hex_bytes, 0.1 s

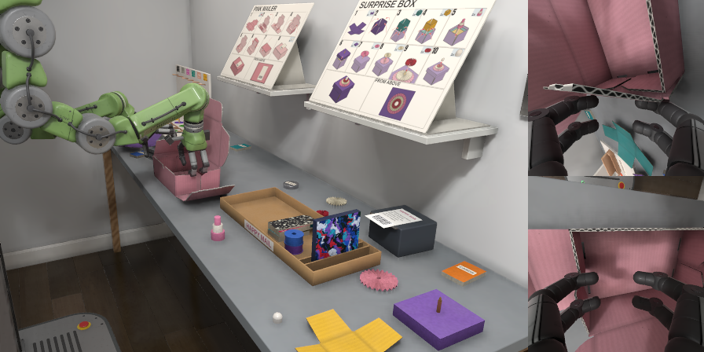R -228 466 1408, -10 96 25, -48 -26 84, 43, tips 19 -29 131, 18 29 130, -18 29 130, -18 -29 131. L -337 451 1581, 63 71 32, -74 67 -4, 45, tips 19 31 131, 18 -30 131, -18 -31 130, -18 31 131. Base. Camera 533, 0 33 95, 100 -1 0

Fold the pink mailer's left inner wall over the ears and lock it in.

800800800800800800A2D8008008008008008008008008008008008008277C88267F7807990A3E800800800800800800800800800800800800800800800
